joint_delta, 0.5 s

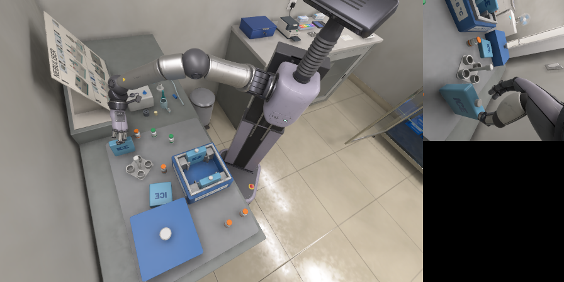R joints 130 41 -54 65 -106 68 31, 421 -593 133, 28 -30 -91, 73 68 0, 38, tips 12 14 105, 20 65 106, 5 64 105, -9 34 55. Torso joints 824. Base. Camera 738 -199 806, -55 -5 -83, -31 94 15

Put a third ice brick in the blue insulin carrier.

R470515527502514477477499t500501500i500499500m500499500r500500500 B500500500
